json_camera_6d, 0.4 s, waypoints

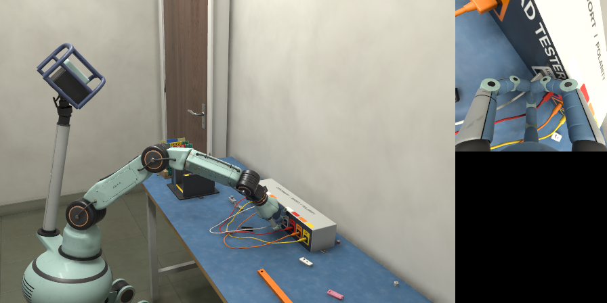R 202 282 1671, 51 67 54, 74 -3 -67, 0, tips 0 -9 133, 5 2 132, -8 5 134. Base. Camera 1669, 2 -94 -34
{"arm": {"position": [0.202, 0.282, 1.671], "rotation": [0.435, -0.741, 0.511, 0.739, -0.029, -0.673], "gripper": 0.000, "thumb": [0.000, -0.009, 0.133], "index": [0.005, 0.002, 0.132], "middle": [-0.008, 0.005, 0.134]}, "base": [0.000, 0.000, 0.000]}

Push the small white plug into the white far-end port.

{"arm": {"position": [0.203, 0.282, 1.673], "rotation": [0.433, -0.744, 0.509, 0.738, -0.032, -0.674], "gripper": 0.021, "thumb": [0.000, 0.013, 0.114], "index": [-0.019, -0.011, 0.106], "middle": [0.019, -0.011, 0.104]}, "base": [0.000, 0.000, 0.000]}
